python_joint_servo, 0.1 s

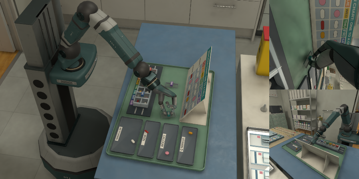R joints 24 25 105 -2 -54, 637 -276 27, 18 -61 -77, 96 28 0, 2, tips 15 35 124, 16 60 125, 7 44 71. Torso joints 481. Base. Camera 780 -1377 1275, -19 69 -70, 97 23 -3
arm.servo_j([0.417, 0.439, 1.825, -0.030, -0.945])
arm.gripper.move(0.002)
arm.move_thumb(0.015, 0.035, 0.124)
arm.move_index(0.016, 0.060, 0.125)
arm.move_middle(0.007, 0.044, 0.071)
torso.move(0.481)
base.move(0.000, 0.000, 0.000)

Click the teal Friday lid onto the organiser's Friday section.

arm.servo_j([0.417, 0.424, 1.818, -0.008, -0.945])
arm.gripper.move(0.000)
arm.move_thumb(0.015, 0.039, 0.123)
arm.move_index(0.016, 0.058, 0.124)
arm.move_middle(0.007, 0.044, 0.069)
